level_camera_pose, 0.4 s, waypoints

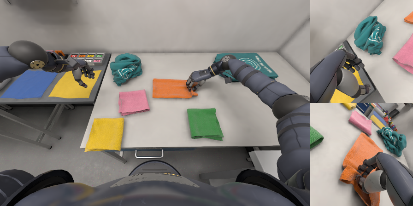R 230 530 463, -14 99 0, -99 -14 -1, 0, tips 20 46 120, 24 61 126, 4 59 125, -13 53 121, -28 55 109. L -311 379 383, 0 100 0, -16 0 -99, 44, tips 15 -17 124, 21 -76 125, 4 -76 125, -13 -76 122, -28 -79 109. Base. Head 0 56. Camera 1372, 0 83 56, 100 0 0
R557632366486599500401486499000t500500500i500500500m500500500r500500500l500500500 L422595346500600500484500401044t500500500i500500500m500500500r500500500l500500500 B500500500 E500500

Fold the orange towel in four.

R553624366486599500401486499000t501530482i495473488m501486494l500499500 Lm500501500r500501500
